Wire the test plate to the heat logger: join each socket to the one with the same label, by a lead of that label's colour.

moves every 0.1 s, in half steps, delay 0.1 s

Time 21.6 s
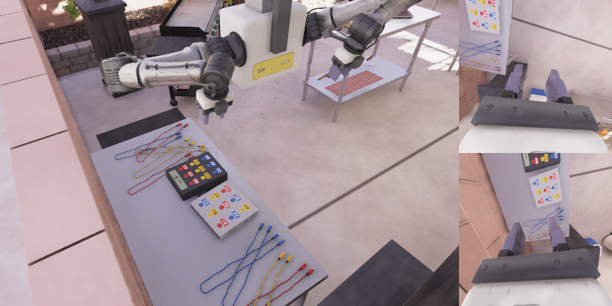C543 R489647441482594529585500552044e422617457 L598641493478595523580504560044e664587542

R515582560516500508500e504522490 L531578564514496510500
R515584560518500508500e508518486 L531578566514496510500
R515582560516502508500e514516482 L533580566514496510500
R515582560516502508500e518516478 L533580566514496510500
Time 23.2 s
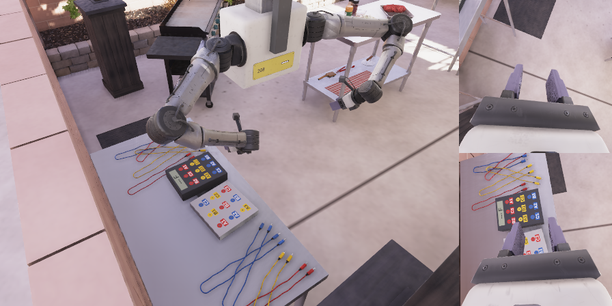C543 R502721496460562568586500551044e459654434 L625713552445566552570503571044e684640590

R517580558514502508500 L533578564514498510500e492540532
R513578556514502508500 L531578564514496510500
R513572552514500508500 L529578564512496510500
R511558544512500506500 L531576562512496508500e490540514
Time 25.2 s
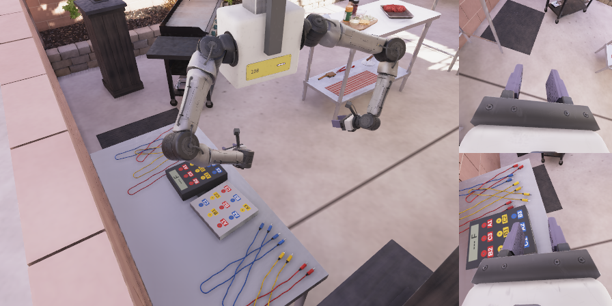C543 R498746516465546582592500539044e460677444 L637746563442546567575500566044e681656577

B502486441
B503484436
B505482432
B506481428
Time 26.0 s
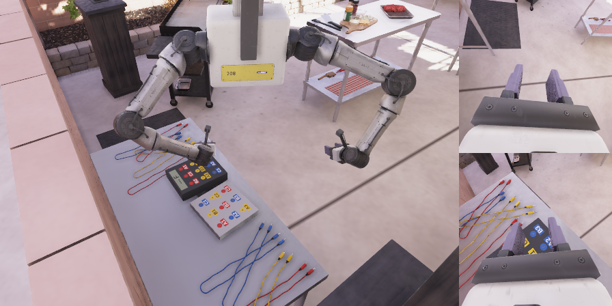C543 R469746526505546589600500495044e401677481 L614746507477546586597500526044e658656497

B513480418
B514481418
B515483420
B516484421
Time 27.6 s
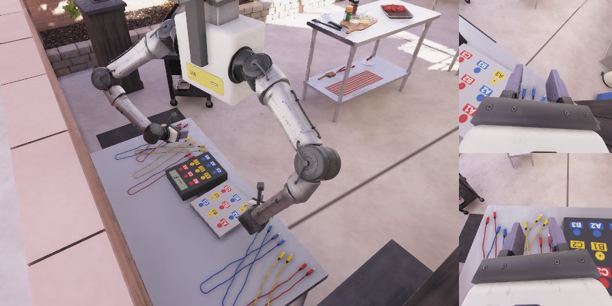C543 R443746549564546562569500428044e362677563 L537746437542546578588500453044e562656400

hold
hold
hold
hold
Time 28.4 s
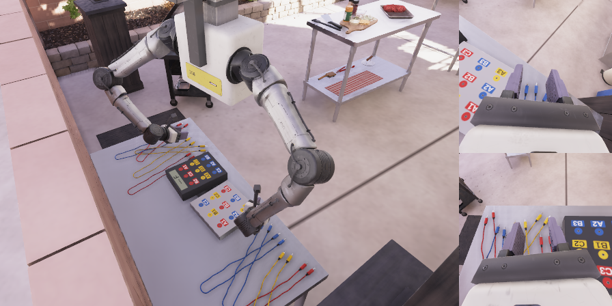C543 R443750550565546561569500427044e363678563 L536749436542546578588500452044e559657399

R502588504 L496588500
R502592504500502500500 L496592500
R502588502e536546482 L498588500500500500500e448568519
R500572500 L498572502
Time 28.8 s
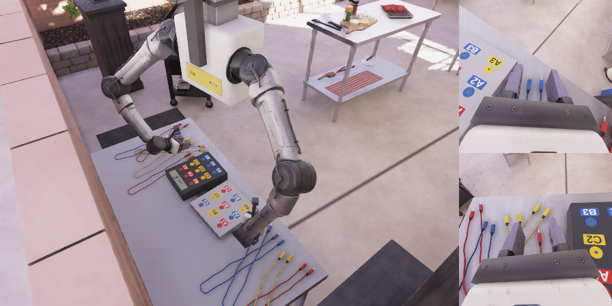C543 R443771551566545560568500426044e372690561 L535771436543545578588500452044e546674402

R498550500 L498550500
R500526500 L500526500
hold
R500500500 L500500498
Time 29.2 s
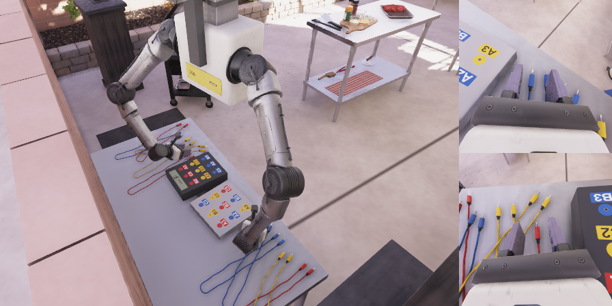C543 R443778551566545560568500426044e375694559 L535778436543545578587500452044e543680405

hold
hold
hold
R500504502500502500478
R502510504
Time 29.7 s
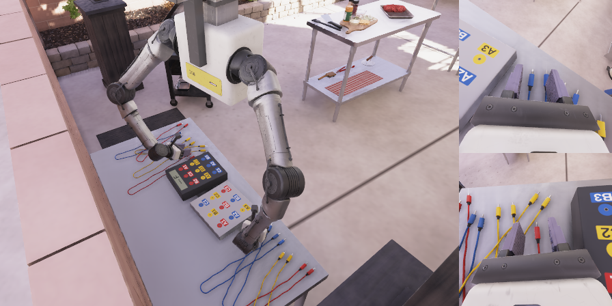C543 R443778551566546560567500426044e375694560 L535777436543546578587500452044e543680405

R504514506
R504518506
R502518506
R502518506
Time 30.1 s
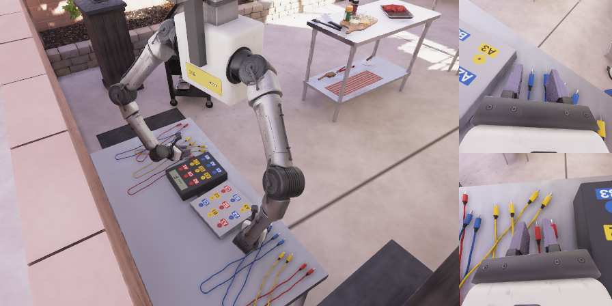C543 R444781552566545560567500426022e377696560 L535777436543546578587500452044e543680405

R502518502
R502518500
R500516498
R500512500
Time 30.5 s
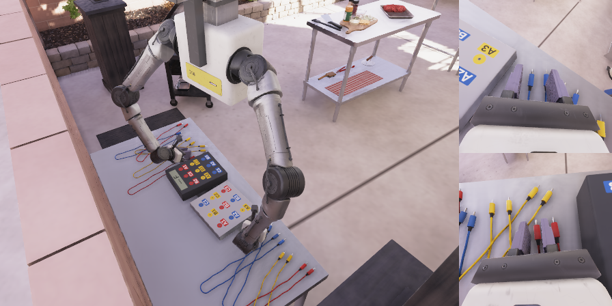C543 R444785553566545560567500426022e379698560 L535777436543546578587500452044e543680405

R500508500
hold
R500502500
R500502500500502500478
hold
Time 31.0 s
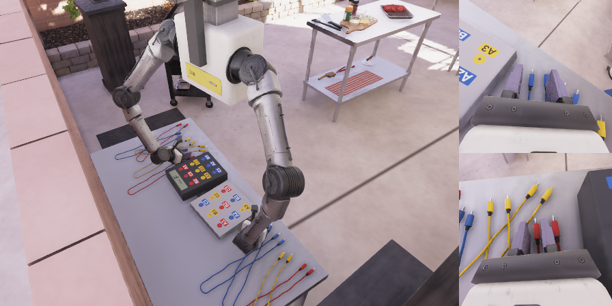C543 R444786553566545560567500426022e380699559 L534777436543546578587500452044e543680405

hold
hold
hold
hold
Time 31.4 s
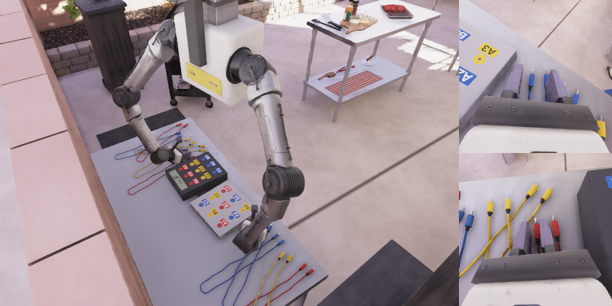C543 R444786553567545560567500425014e380699560 L534778436543546578587500452044e543680405

hold
hold
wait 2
R502486498498500502500
R502468496496498504500e476476500
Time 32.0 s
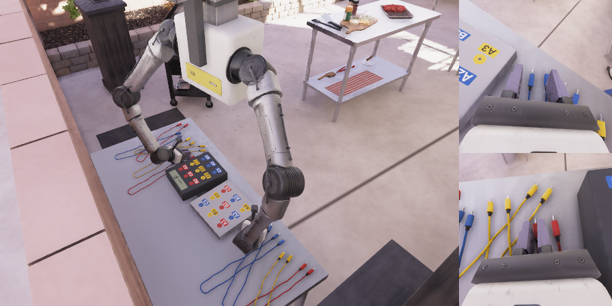C543 R444785552566546559567500425011e379698560 L535777436543546578587500452044e543680405

R500454494492498508500e466464500
R502446488488500512500e462460502
R506442484484500516500
R506440480480498518500e468462512
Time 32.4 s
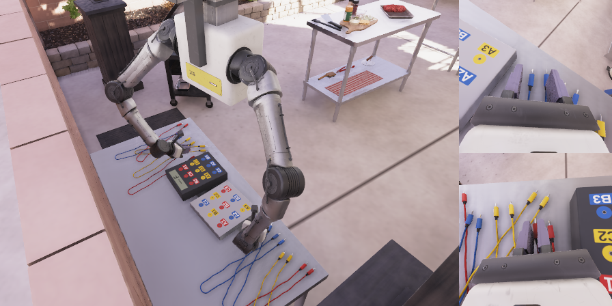C543 R445774550561557555567499426011e371690560 L534778436543546578588500452044e543680405

R506440476478498522500e476468520
R506442474476498524500
R506444472474498524500
R506446472476498524500
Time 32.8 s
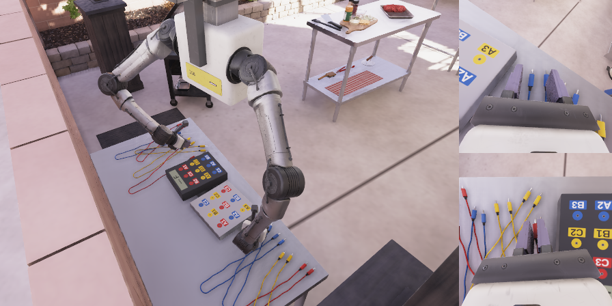C543 R446761544548576543569497428011e366682562 L535777436543546578587500452044e543680405

R508448470476498526500
R508454466474496526500
R508466460476496524500
R509476454476498524500
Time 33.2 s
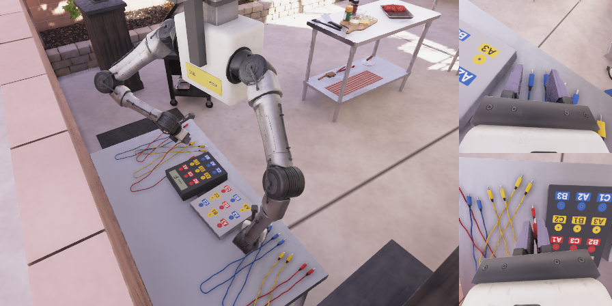C543 R448750537532591528571497430011e365681558 L534777436543546578587500452044e543680405

R511488444474498524500
R513496440474498526500
R515502436474498526500e529524440
R513504434474498524500
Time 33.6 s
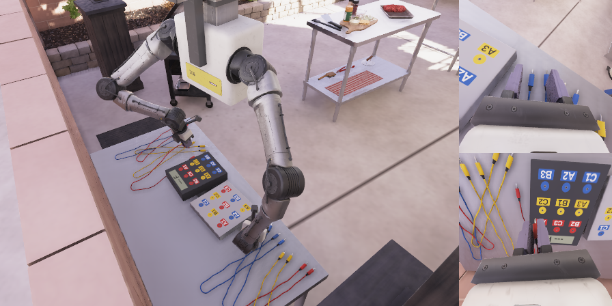C543 R451749524513599510573497431011e370685548 L535777436543546578587500452044e543680405

R511506434476498524500
R513510436476498526500
R513516438474496526500
R511522440474496526500e543520450
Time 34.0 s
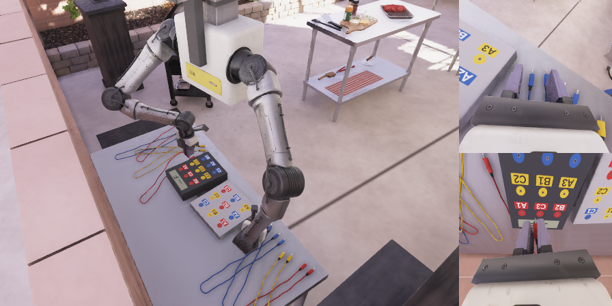C543 R453751511496600493574498433011e376690539 L534777436543546578587500452044e543680405

R509528442474498524500e545520453
R509534446476498524500e544522463
R509540454480498522500e544524473
R506542462482498518500e538520478
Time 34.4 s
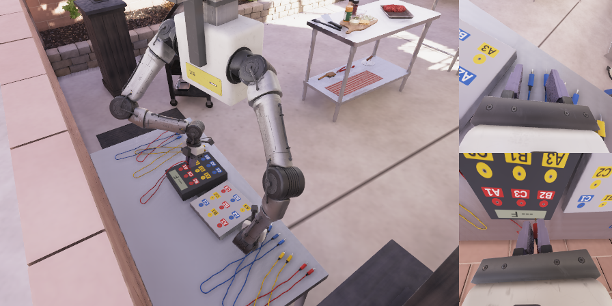C543 R455759497477593472576500435011e389696527 L535777436543546578587500452044e543680405

R504540474486498512500
R502534482492498508500
R502530490496500504500
R502522496
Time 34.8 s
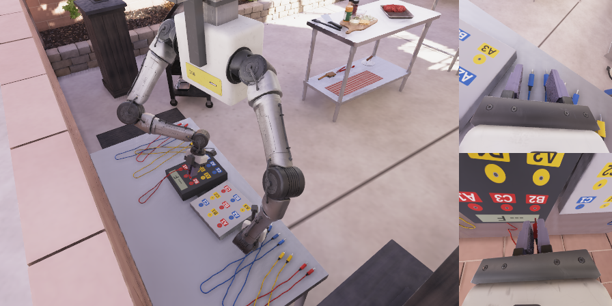C543 R456766493471589466577500436011e393699526 L535777436543546578587500452044e543680405

R500512500
hold
hold
hold
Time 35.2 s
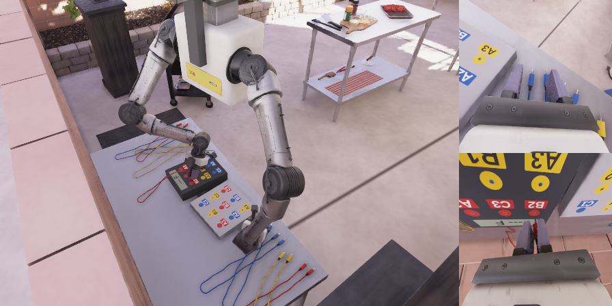C543 R456768493471589465576500436011e395700526 L535777436543546578587500452044e543680405

R500508502 L500506502500502500478
R498516502 L500512504
R498516502 L500514506500504500500
R500510500e502508512 L500516508
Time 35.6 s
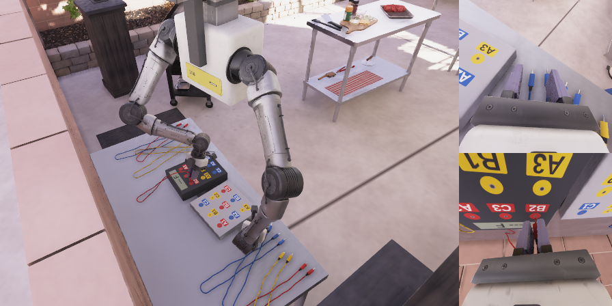C543 R456771493471589465576500436011e395701527 L535779437544546577587500450044e542682406

R500508500e502512518 L500518506500504500500
R500508502e502512518 L502518506
L502518504
R500504500500500500500 L500518502
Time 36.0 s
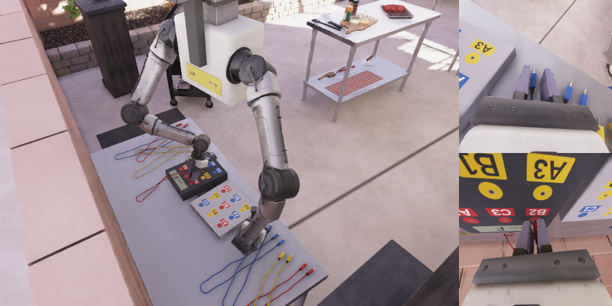C543 R456772493471589465576500436011e396703530 L535784438546545576586500449022e540685407

L500516500
R500502500 L500514500
L500508500
L500504500500500500500
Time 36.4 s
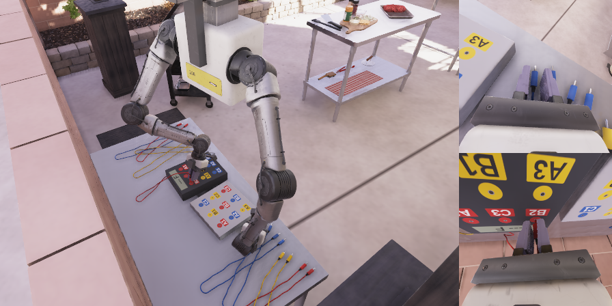C543 R456772493471589465576500436011e396703530 L535786438546545577586500449022e538687409

hold
hold
R500508502 L500504500498500500478
R502514502
R502516504
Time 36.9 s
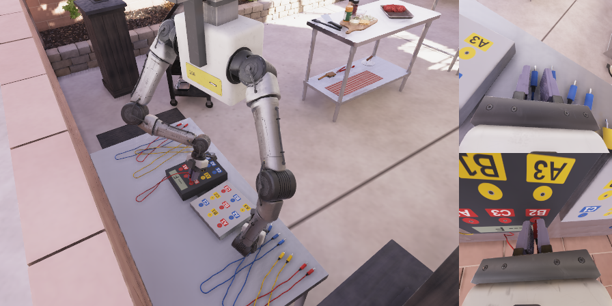C543 R456773493471589465576499436011e396703531 L535786438546544577586500449022e538688409

R504516506
R504520506
R504524506
R504522506
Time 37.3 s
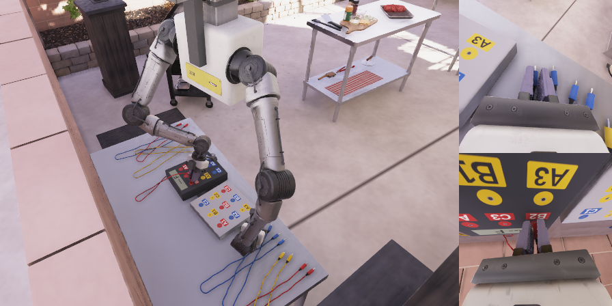C543 R456775493470588463576499435011e397704531 L534786438546544577586500448011e538688409

hold
R502508504
R500500502
R500498500
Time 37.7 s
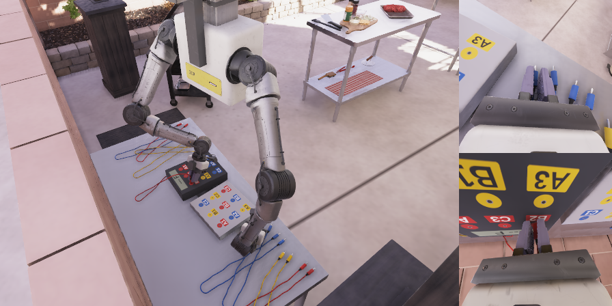C543 R456775493470588464576499436011e397704532 L534786438546544577586500449011e538688409

hold
hold
R500498502500500500515
hold
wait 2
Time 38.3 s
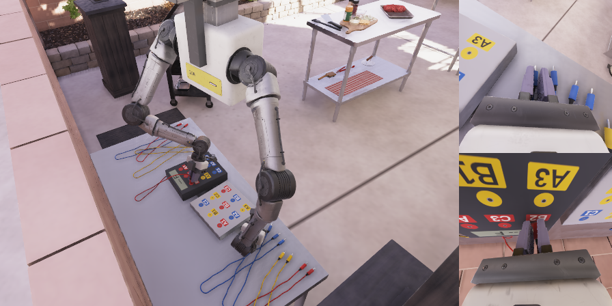C543 R456775493471589465577499436011e396704532 L534786438546544577586500449011e538688409

hold
hold
hold
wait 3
R502500498
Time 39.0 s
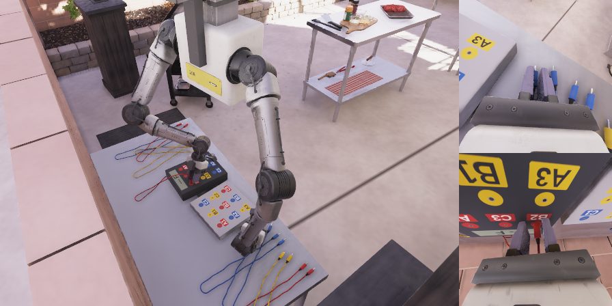C543 R456775493471589465577499436026e396704532 L534786438546544577586500449011e538688409

hold
hold
hold
R508482508502500498500e496494496 L504488500496502502500
R512462518502500496518e490492498 L500470500494502504500
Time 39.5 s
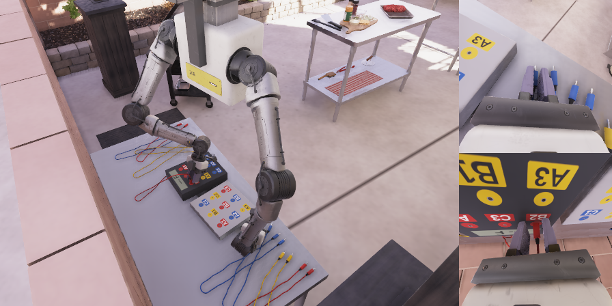C543 R456774493471589465577500436026e396704531 L534786438546545577586500449011e539686408

R512448526506504492500e482490506 L492454502494504508500
R508444532510506486500e474488514 L486446506490506512500
R502446536514506478500e464484524 L482442508486508518500
R500450538518508472500e458480532 L480440510484508522500
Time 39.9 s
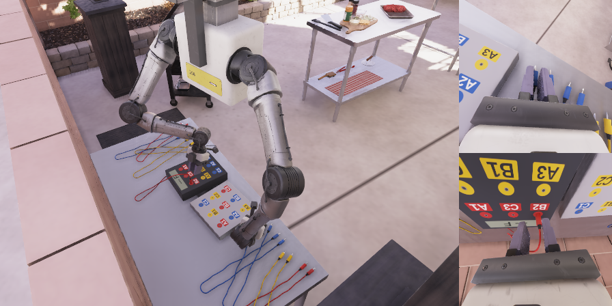C543 R459762500479593471575497434028e390701534 L532775439545554571583502445011e546674402

R496454538520510470500e458478536 L474442514482510524500
R496458538520510470500e458478538 L472444514480510526500
R494466542520510470500e457478544 L472442514480510528500e550454497
R491474544520510470500e459478550 L474442514480510526500
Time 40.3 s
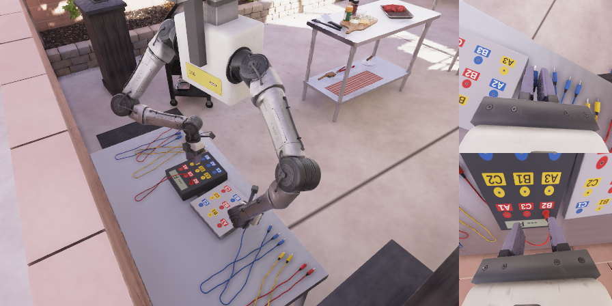C543 R458752508499599487568491427044e381696543 L527762442538572558578509438011e555661399

R487484550520510470500e459476558 L470448516478512526500
R483492552520510470500 L464454514478512526500
R483494552520510470500 L460466516480512526500
R483496552520510470500 L456476519480510526500
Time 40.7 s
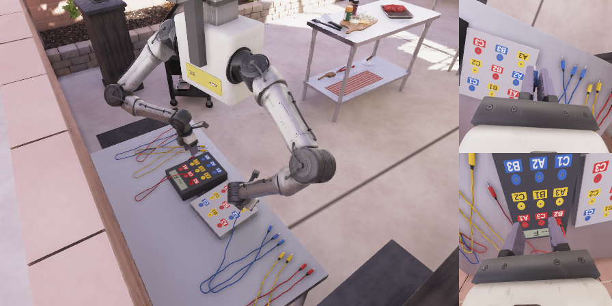C543 R455749519521598501560488421044e372690556 L520751445526587542570513429011e561655399

R483500554520510470500 L448488521478510526500
R485504552520510468500 L442498523478512526500
R487514544520510468500 L440502525480512528500
R488524536520510470500e490480532 L438504525478510528500
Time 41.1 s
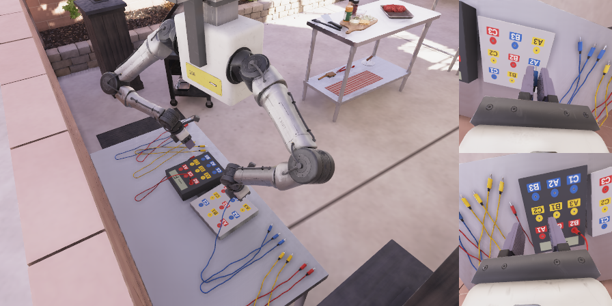C543 R452749531544589514550488414044e367684570 L508749450511596525561513422011e557659399

R492536532520510470500 L438504523478510526500
R494544528520510470500 L436504523478512526500
R496548526520510470500 L438506523478512528500
R496548526520510470500 L440508523478512528500e454546511
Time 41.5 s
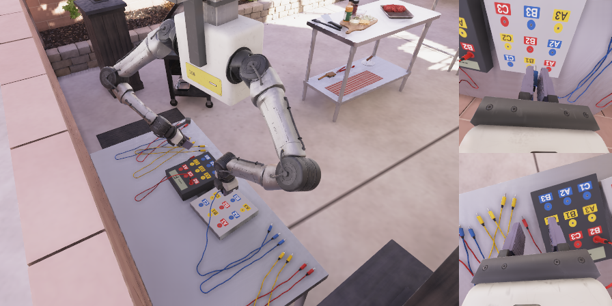C543 R450758537564573522541492409044e367684574 L494750455492599508551511415011e548669400

R494546524520510470500 L438512523480512526500
R494546522520508470500 L438516523480510526500
R496550520516506474500 L442522521480510526500
R498552514512506480500 L448526521480510524500
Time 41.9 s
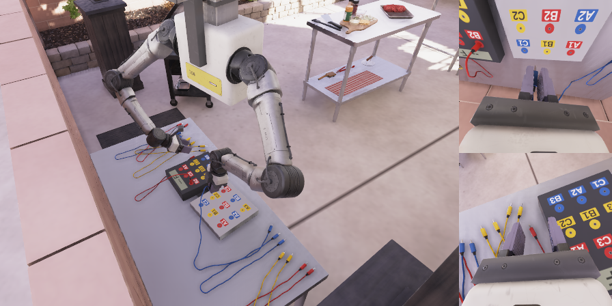C543 R448768542580553527533498406044e372691577 L480753460473596494542506409011e538680404

R498548508508504488500 L456532515484508520500
R498538504504502496500 L468538512488506516500e474534522
R500522502 L480544508492504510500
R500506500500500500500 L488548506496502506500
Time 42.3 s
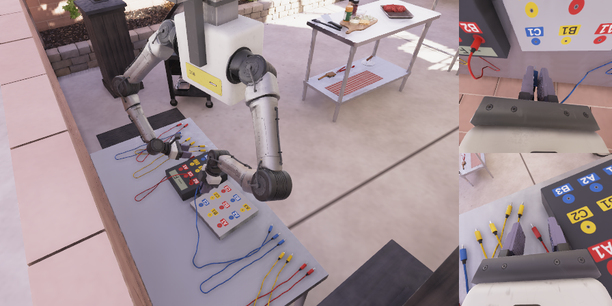C543 R448778544585545527530500405044e377696576 L471761463459590485536501407011e533688409

L496548502498502502500
L500544500
L500536500
L500528500e492508506
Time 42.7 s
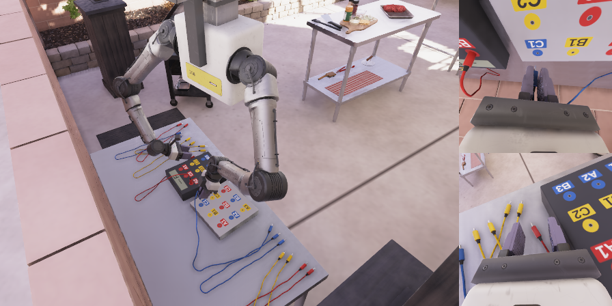C543 R448778544585545527530500405044e377696576 L470771464458589484535500406011e532693413

L502514500
R500500500 L502504498
hold
hold
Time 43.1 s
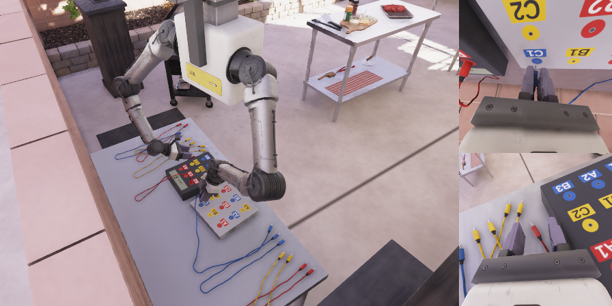C543 R448778544585545527531500405044e377696576 L470774464458589484535500406011e531693413

hold
hold
R502506502500496500484 L498508498
R506512506500492500500 L496514496500498498500
R508514508500490500500 L498514498
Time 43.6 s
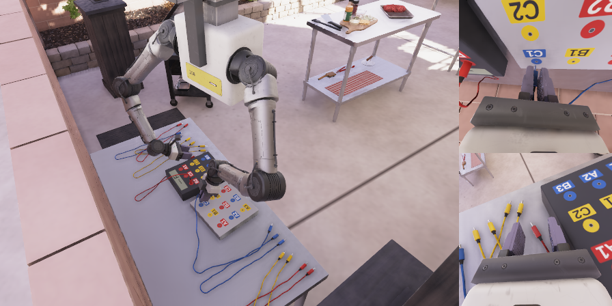C543 R448778544585545528532500405044e377696575 L470774464458589484535500406011e531693413

R508514508500488500500 L500510500
R506516506500488500500 L500508502
R506518506500490500500 L500508500
R504518504500494500500 L500506500
